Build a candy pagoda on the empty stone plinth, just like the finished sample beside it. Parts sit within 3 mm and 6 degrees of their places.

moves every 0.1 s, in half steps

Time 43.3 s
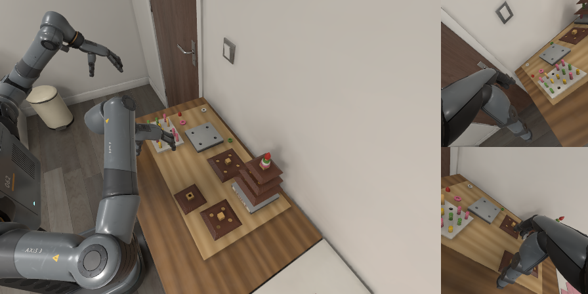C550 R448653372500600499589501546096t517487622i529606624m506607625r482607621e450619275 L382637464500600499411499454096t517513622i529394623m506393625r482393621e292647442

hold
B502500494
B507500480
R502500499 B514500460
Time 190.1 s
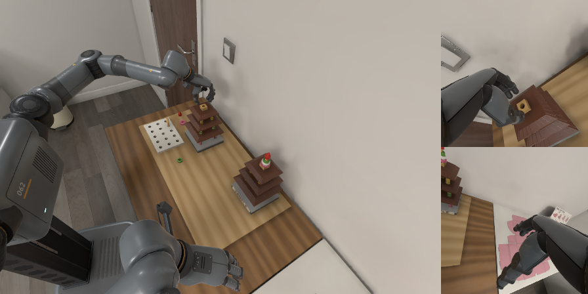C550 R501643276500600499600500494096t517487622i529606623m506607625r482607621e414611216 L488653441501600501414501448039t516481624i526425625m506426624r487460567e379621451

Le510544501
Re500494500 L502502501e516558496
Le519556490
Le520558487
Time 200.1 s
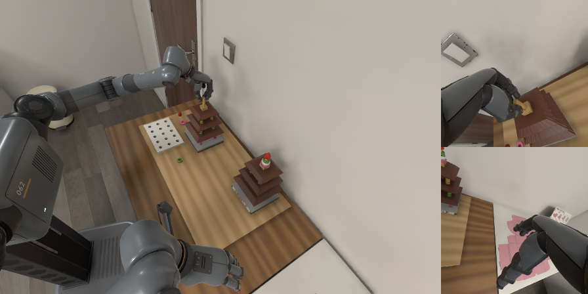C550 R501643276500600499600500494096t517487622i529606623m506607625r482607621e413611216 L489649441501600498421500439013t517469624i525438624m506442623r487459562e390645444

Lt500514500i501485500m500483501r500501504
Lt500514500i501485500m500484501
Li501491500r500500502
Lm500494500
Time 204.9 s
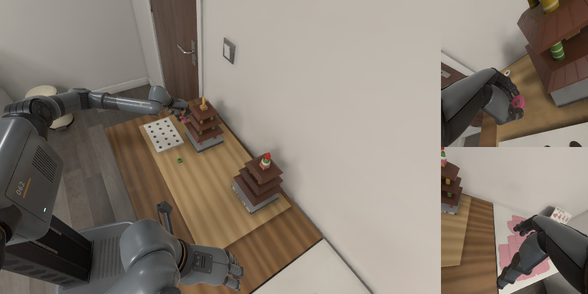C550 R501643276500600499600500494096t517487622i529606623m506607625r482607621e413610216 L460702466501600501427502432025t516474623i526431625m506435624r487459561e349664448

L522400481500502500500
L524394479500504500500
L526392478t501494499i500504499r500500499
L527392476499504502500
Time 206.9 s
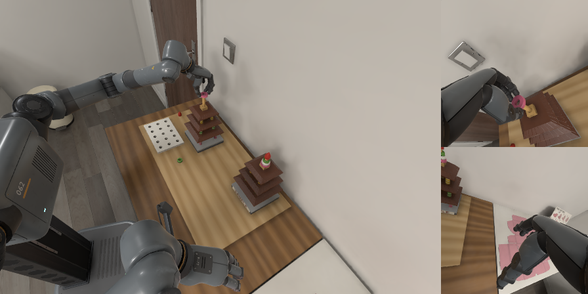C550 R501643276500600499600500494096t517487622i529606623m506607625r482607621e413610216 L489643441501600501422501437024t516474624i526431624m506435624r487458558e392640443

hold
hold
L501500498
hold
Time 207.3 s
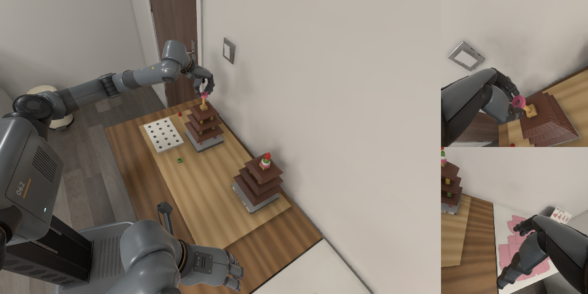C550 R501643276500600499600500494096t517487622i529606623m506607625r482607621e414610216 L489643441501600501422501438024t516474624i526431624m506435624r487458558e392640444

hold
L498502499502500499500
L498504499
L498506499502500501500
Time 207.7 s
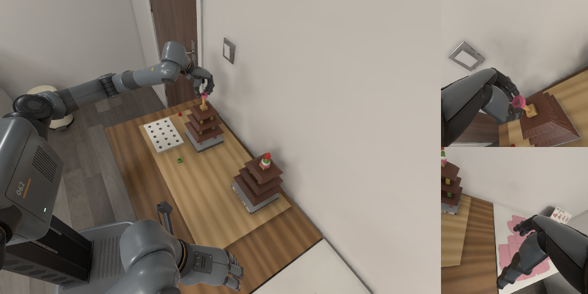C550 R501643276500600499600500494096t517487622i529606623m506607625r482607621e414610216 L488643441502600502422503438024t516474624i526431624m506435624r487458558e391641444

L498506499
L498508499
L499516502
L499526502
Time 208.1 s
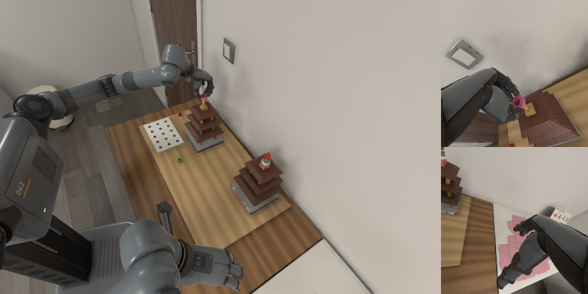C550 R501643276500600499600500494096t517487622i529606623m506607625r482607621e414610216 L488646441501600503422502438024t516474624i526431624m506435624r487458558e391642444

L500532500
L500532500
L498532499
L498534499
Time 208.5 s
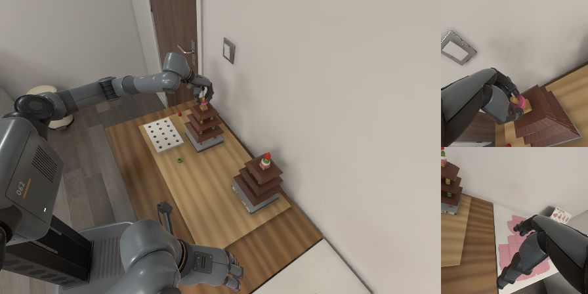C550 R501643276500600499600500494096t517487622i529606623m506607625r482607621e414610216 L488652441501600503422502438024t516474624i526431624m506435624r487458558e389645444

L500528500
L500518500
L500508500
L500502500
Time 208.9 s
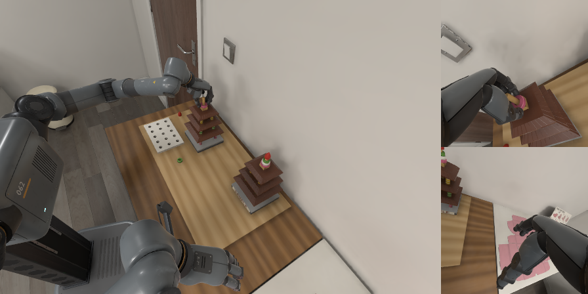C550 R501643276500600499600500494096t517487622i529606623m506607625r482607621e414610216 L488657441501600503422502438024t516474624i526431624m506435624r487458558e388647444

hold
hold
L500500500t500497500i500502500m500501500
Lt500499500i500501500m500501500
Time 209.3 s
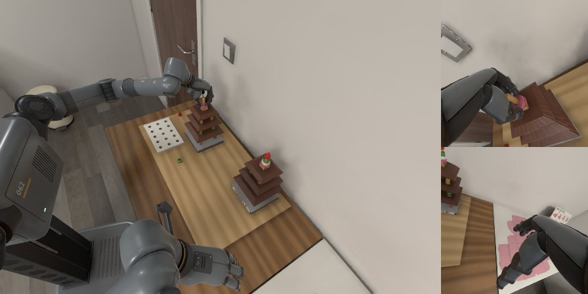C550 R501643276500600499600500494096t517487622i529606623m506607625r482607621e414610216 L488657441501600503422502438025t516474624i526431624m506435624r487458558e388647444

Lt500501500i500499500m500499500
Lt500501500i500498500m500498500
Lt500502500i500497500m500497500
Lt500503500i500497500m500497500
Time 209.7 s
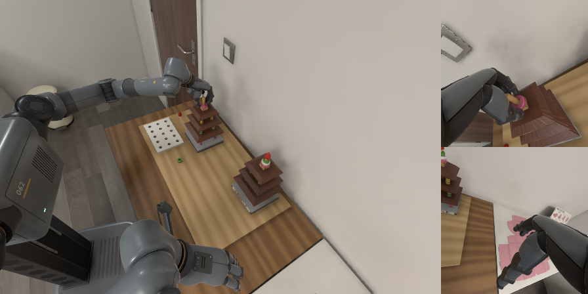C550 R501643276500600499600500494096t517487622i529606623m506607625r482607621e414610216 L488657441501600503422502438029t516476624i526429625m506432625r487458558e388647444

Lt500508500i501492500m500490500r500501503
Lt501507500i501494500r500501505
Li500497500m500493500r500501505
Lr500501505
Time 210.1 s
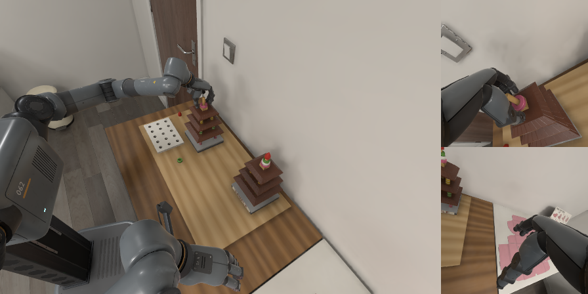C550 R501643276500600499600500494096t517487622i529606623m506607625r482607621e414610216 L488657441501600503422502438044t517483624i526422625m506423625r487459562e388647444

Lr500501504
hold
L500494500
L500482500
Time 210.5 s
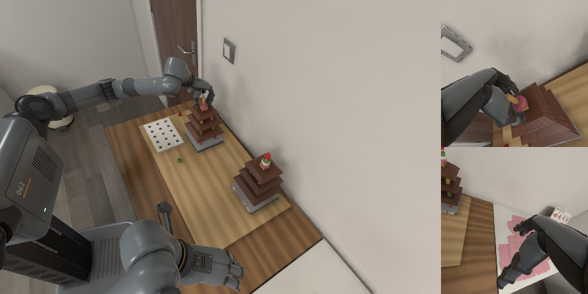C550 R501643276500600499600500494096t517487622i529606623m506607625r482607621e414610216 L488656441501600503422502438045t517484624i526423625m506423625r487460566e388647444

L499472512
L498472532500498500500
L496480547
L496490547500498500500
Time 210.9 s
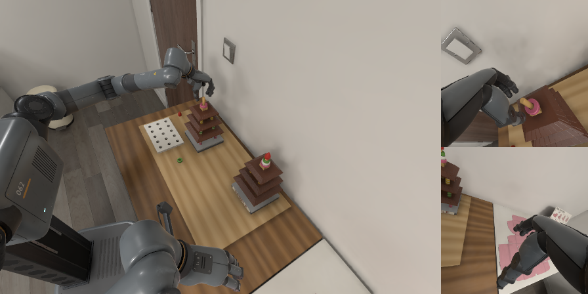C550 R501643276500600499600500494096t517487622i529606623m506607625r482607621e413610216 L488651448501600503423502437045t517484624i526423625m506423625r487460566e388644445

L498506549500498500500
L498522557
L497542565500498500500
L497562574
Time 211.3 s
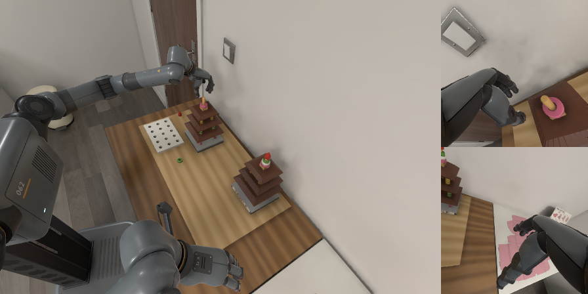C550 R501643276500600499600500494096t517487622i529606623m506607625r482607621e413610216 L487656459501600502423502436045t517484624i526423625m506423625r487460566e385645447

L497576574500496500500e473516508
L496582569
L497578561500496500500
L498570549
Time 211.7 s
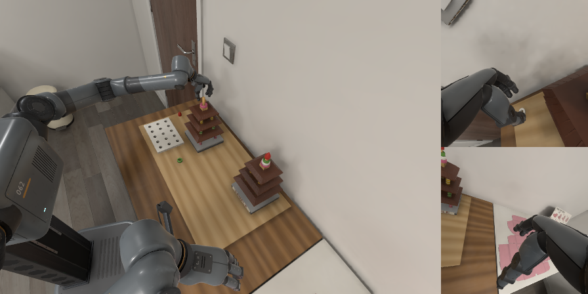C550 R501643276500600499600500494096t517487622i529606623m506607625r482607621e413610216 L487673474500600502425501434045t517484624i526423625m506423625r487460566e381649447

L501568546501498498500
L499576551501498498500
L498584557500496500500
L498588557
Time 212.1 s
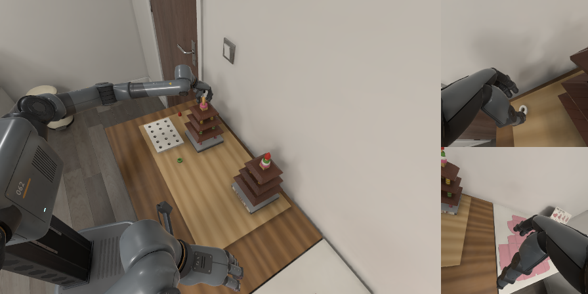C550 R501643276500600499600500494096t517487622i529606623m506607625r482607621e413610216 L486692487500600501426501432045t517484624i526423625m506423625r487460566e381653446

L498578549500498500500
L499562535501498498500
L499542520501498498500
L498526508
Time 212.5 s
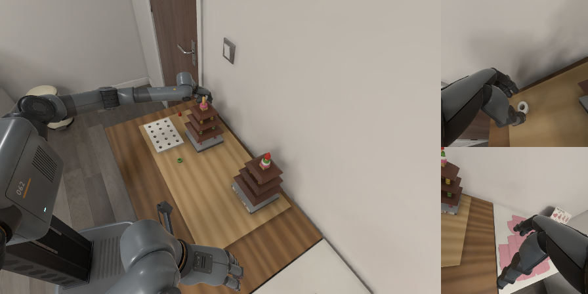C550 R501643276500600499600500494096t517487622i529606623m506607625r482607621e413610216 L486704494501600501427501432045t517484624i526423625m506423625r487460566e383657443

L499512504
L500504500
hold
hold
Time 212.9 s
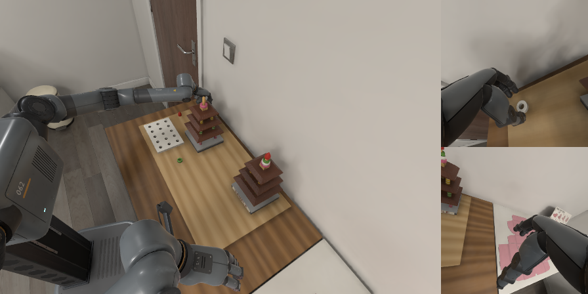C550 R501643276500600499600500494096t517487622i529606623m506607625r482607621e413610216 L486705494501600501427501432045t517484624i526423625m506423625r487460566e384657443

hold
L497510503t500494500i500505500m500505500
L497520505
L499528504t500494500i500505500m500505500
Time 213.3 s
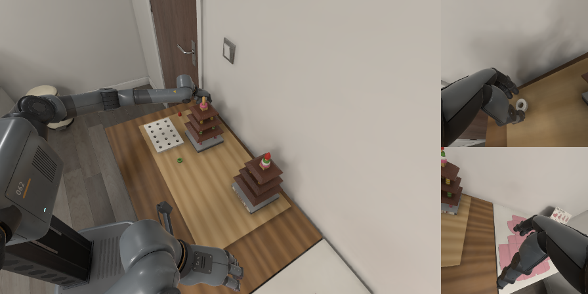C550 R501643276500600499600500494096t517487622i529606623m506607625r482607621e413610216 L486708495501600501427501432036t517479624i526427625m506427625r487460566e384658442

L499526502t500495500i500505500m500505500
L500518500t500495500i500505500m500505500
L500510500t500495500i500505500m500505500
Lt500495500i500505500m500505500
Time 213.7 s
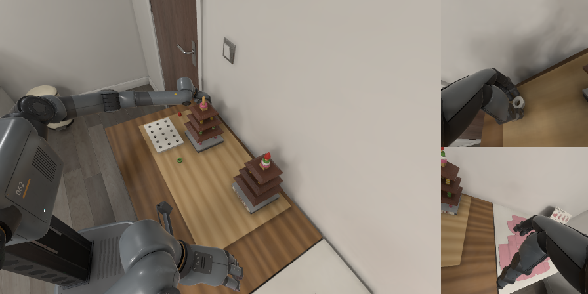C550 R500643276500600499600500494096t517487622i529606623m506607625r482607621e414610216 L486711495501600501427502432026t517475624i525433625m506433625r487460566e384659441

R500500500 L502504499t500494500i500505500m500505500
Lt500498500i500501500m500505500
Lm500506500
Lt501499499m500506500
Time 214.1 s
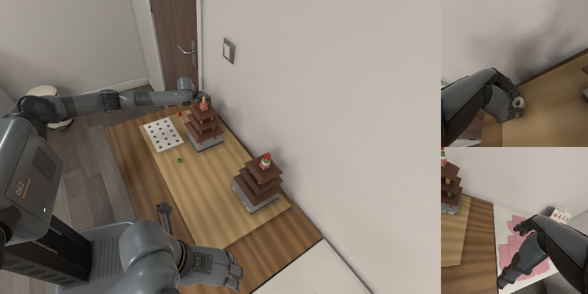C550 R501643276500600499600500494096t517487622i529606623m506607625r482607621e413610216 L486711495501600501427502432022t516475624i525434625m506438625r487460566e385659441

Lt501494498i500503499m500501499
Lt501489498i500505499m500501498r500500499
L501502498t501488498m500501498r500500497
L499490498t501490498m500503499
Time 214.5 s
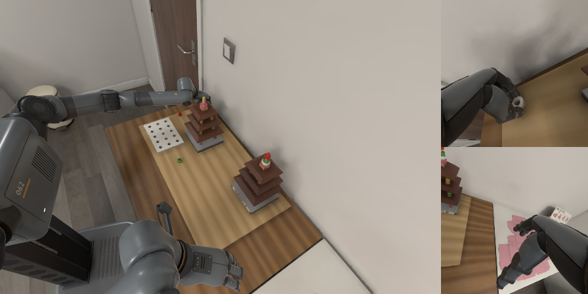C550 R501643276500600499600500494096t517487622i529606623m506607625r482607621e413610216 L486711494501600501427501432020t516472624i525434625m506438624r487460564e385659441

L499474496r500500497
L500446484i500506499r500500497e487482517
L502424469500502500500r500500497e482476520
R498500499 L500410461
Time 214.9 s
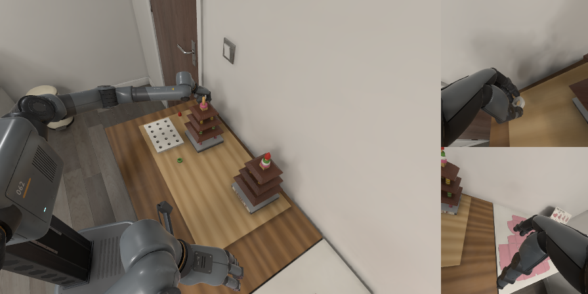C550 R501643276500600499600500494096t517487622i529606623m506607625r482607621e413610216 L486701491501600501427502432019t516472624i525434625m506438625r487460561e382656444

L501406455499502502500r500499498
L502404451499502502500
L503402449500504500500
L501402449r500499499
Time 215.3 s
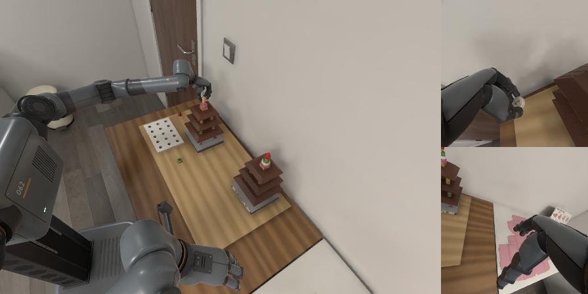C550 R501644276500600499600500494096t517487622i529606623m506607625r482607621e413610216 L486677479501600502425502434019t516472624i525434625m506438625r487459559e380651447

L501404449500502500500
L503404447499504502500
L504406445498504501500e520464501
L504408443
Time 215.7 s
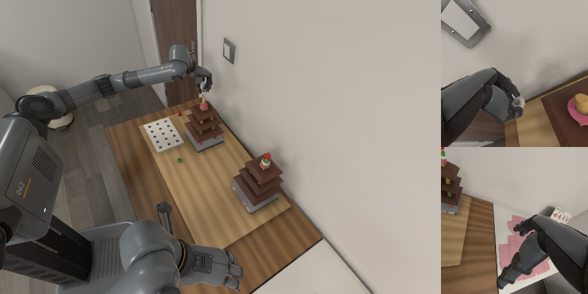C550 R501643276500600499600500494096t517487622i529606623m506607625r482607621e413610216 L487659469501600502424502435019t516472624i525434625m506438625r487458559e383645448

L503412441500502500500
L502418436500504500500
L503432433
L504454443
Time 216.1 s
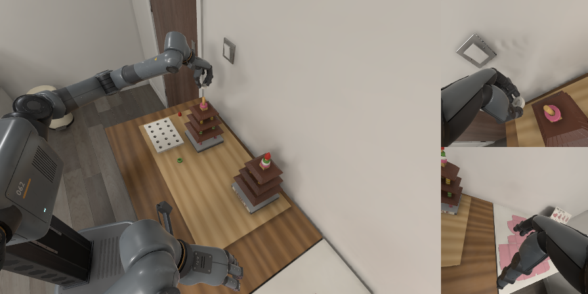C550 R500643276500600499600500494096t517487622i529606623m506607625r482607621e414611216 L488640454501600502423502436019t516472624i525434625m506438625r487458559e389639446

L503478457
R500500500 L503492466500502500500
R499498502 L501500465
L499510463
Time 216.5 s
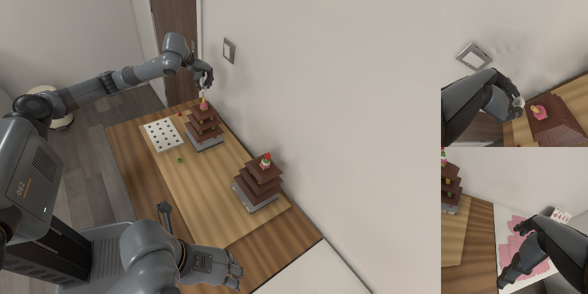C550 R501643276500600499600500494096t517487622i529606623m506607625r482607621e413611216 L488639446501600502422502437019t516472624i525434625m506438625r487458559e392638444

R500500500 L502518461
L503518474
R501500498 L501516488
hold
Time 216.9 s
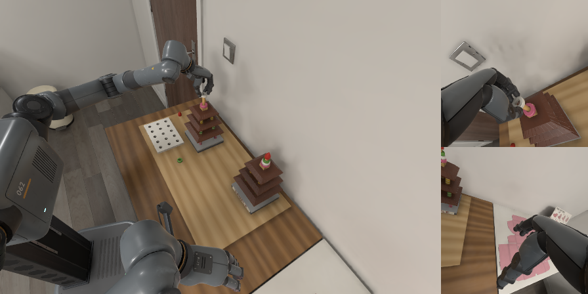C550 R501643276500600499600500494096t517487622i529606623m506607625r482607621e414611216 L489643441501600502422502437019t516472624i525434625m506438625r487458559e392641443

L499502502
R499500502
hold
R498500499 L500500500
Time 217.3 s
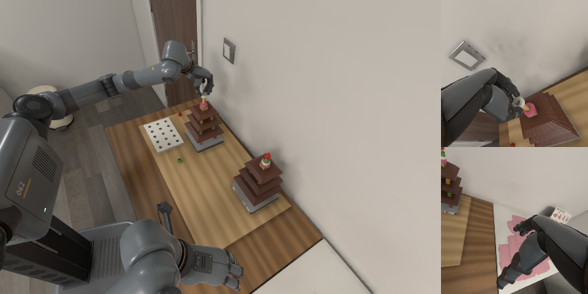C550 R501643276500600499600500494096t517487622i529606623m506607625r482607621e414611216 L489643441501600502422502437019t516472624i525434625m506438625r487458559e392641443

L500504500499502498500
L498508501497502495500
L498510501
L498512501
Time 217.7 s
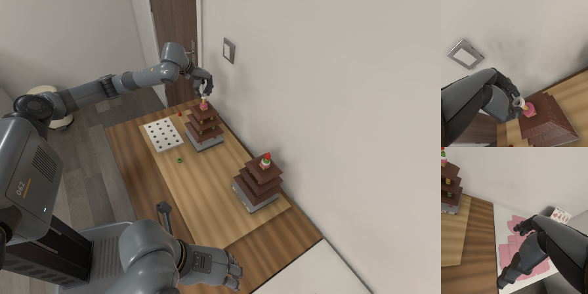C550 R500643276500600499600500494096t517487622i529606623m506607625r482607621e413611216 L488644441503600500422503438019t516472624i525434625m506438625r487458559e391642444

L500518500e493502504
L500524500
R500500500 L500526500
L500524500
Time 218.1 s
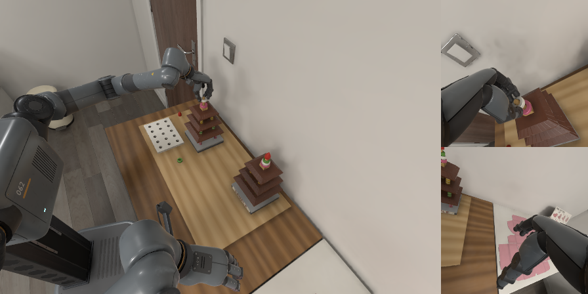C550 R500643276500600499600500494096t517487622i529606623m506607625r482607621e413610216 L488649441503600500422502438019t516472624i525434625m506438625r487458559e389644445

L500524500
L500524500
L500518500
L500512500
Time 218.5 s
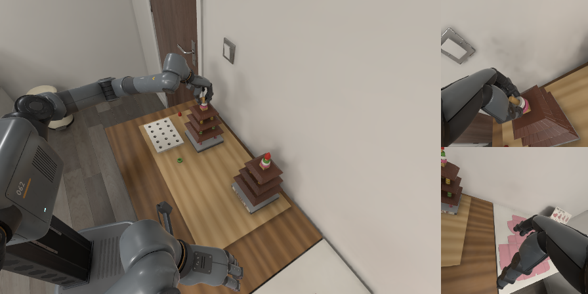C550 R501643276500600499600500494096t517487622i529606623m506607625r482607621e413610216 L489654441503600500422502438019t516472624i525434625m506438625r487458559e388646445

hold
hold
hold
Lt500496499i500503499m500502499
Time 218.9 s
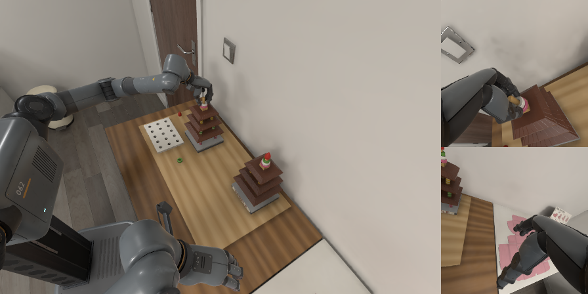C550 R500643276500600499600500494096t517487622i529606623m506607625r482607621e413610216 L489654441503600500422502438019t516472624i525434625m506438625r487458559e388647445

Lt500501500i500501500m500501500
Li500499500m500499500
L498500501t500501500i500498500m500498500
Lt500501500i500497500m500497500
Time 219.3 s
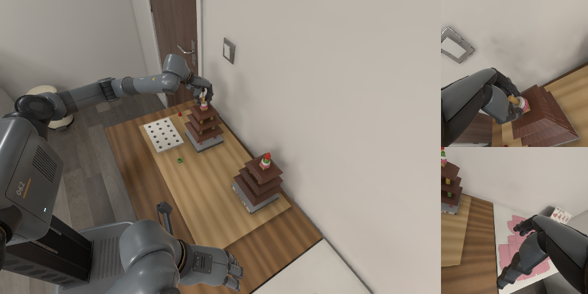C550 R501643276500600499600500494096t517487622i529606623m506607625r482607621e413610216 L488654441503600500422502438023t516474624i525433625m506437625r487458559e387647445

Lt500502500i500497500m500497500
Lt501507500i501493500m500490500r500501503
Lt501508500i501492500m500489500r500501505
Lt501506500r500501505
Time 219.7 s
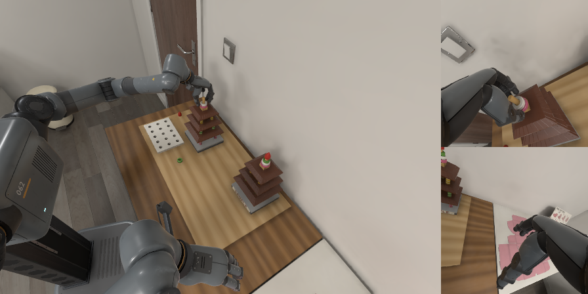C550 R501643276500600499600500494096t517487622i529606623m506607625r482607621e413610216 L488654442503600500422502438039t517481624i526425625m506426625r487459562e387647445

Li500498500r500501505
L501500498
Lr500500502
hold
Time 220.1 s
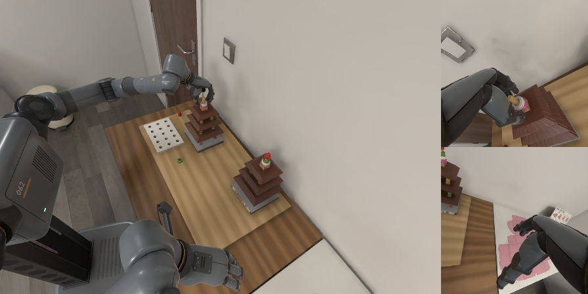C550 R501643276500600499600500494096t517487622i529606623m506607625r482607621e413610216 L488655441503600500422502438042t517482624i526424625m506424625r487460566e387647445

hold
L500492500
L500480500
L499460498
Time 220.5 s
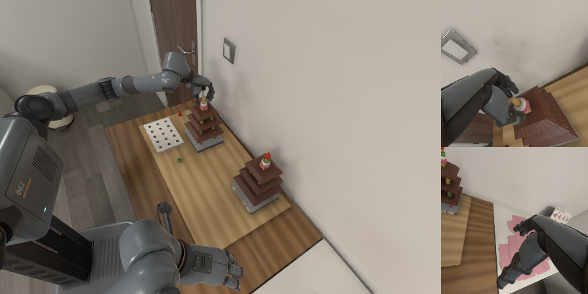C550 R501643276500600499600500494096t517487622i529606623m506607625r482607621e413610216 L488652441503600500422502438042t517483624i526424625m506424625r487460566e388646445

L497438495500502500500
L491432487500504500500
L483448477502504501500
L474468464500504500500
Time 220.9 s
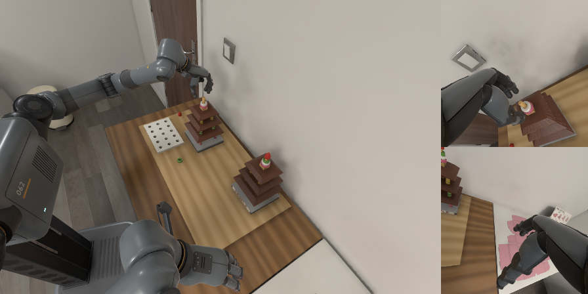C550 R501643276500600499600500494096t517487622i529606623m506607625r482607621e413610216 L486639437503600501420503440042t517483624i526424625m506424625r487460566e391641444

L465486452500504500500
L460508448499504502500
L464528449499504502500e480520507
L465550452499504502500e473528508
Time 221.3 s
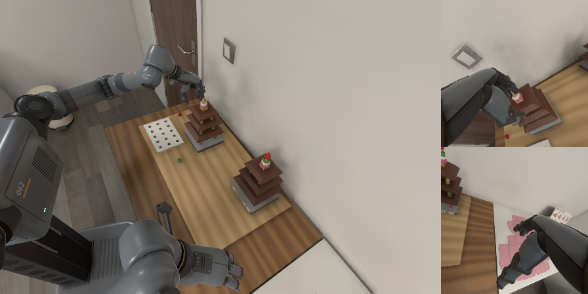C550 R500643276500600499600500494096t517487622i529606623m506607625r482607621e413610216 L479641428503600501419503442042t517483624i526424625m506424625r487460566e388644445

L467572452499506502500e467536508
L468588455499506502500e466544504
L470592455499506502500
L470592455500506500500
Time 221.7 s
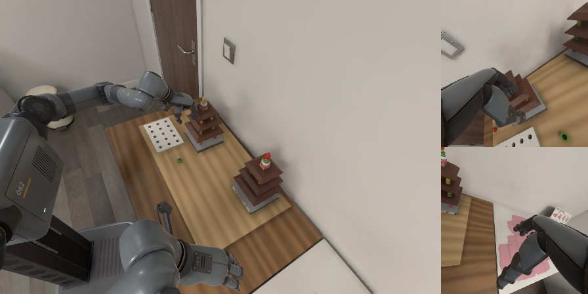C550 R500643276500600499600500494096t517487622i529606623m506607625r482607621e413610216 L472659417502600501416502445042t517483624i526424625m506424625r487460566e381653446

L470592457500506500500
L470594455499508502500
L472594456499508502500
L473596460499506502500
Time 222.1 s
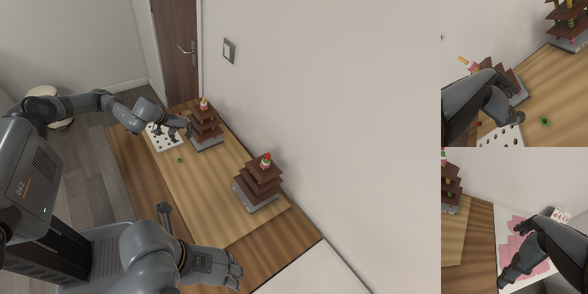C550 R500643276500600499600500494096t517487622i529606623m506607625r482607621e413610216 L465682407502600501413502450042t517483624i526424625m506424625r487460566e373662445

L478598467502506501500e469528494
L483594477500506500500e470524494
L489582487500504500500e475522493
L496564493499504502500e483516494
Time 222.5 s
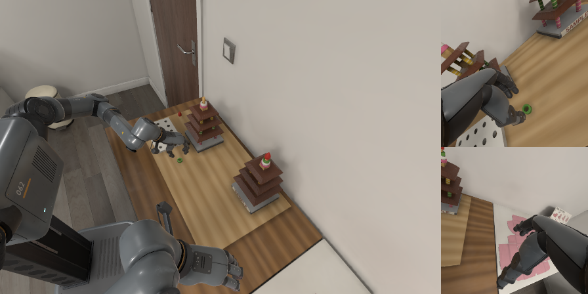C550 R500643276500600499600500494096t517487622i529606623m506607625r482607621e413610216 L461701402501600501412502453042t517483624i526424625m506424625r487460566e366668444

L499542498e491510496
L500522500e494506498
L500508500
hold
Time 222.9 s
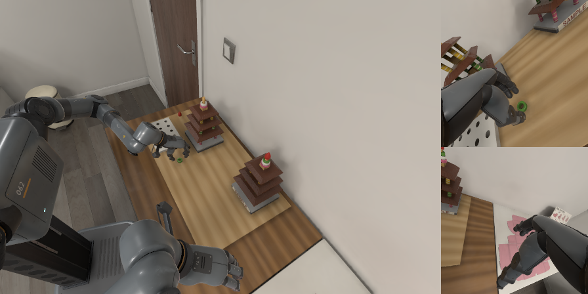C550 R501643276500600499600500494096t517487622i529606623m506607625r482607621e413610216 L461705402501600501411501454042t517483624i526424625m506424625r487460566e365669443

hold
hold
L499510502t500494500i499507500m500506500
L499520504
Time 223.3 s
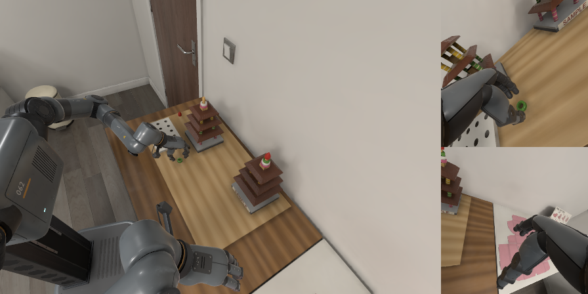C550 R501643276500600499600500494096t517487622i529606623m506607625r482607621e413610216 L461706402501600501411501454036t517480624i526428625m506427625r487460566e365669443

L498524506t500494499i499508499m500506499
L499524504t500495499i499508499m500506499
L498518501t500496500i499507500m500505500
L500510500i500505500m500504500
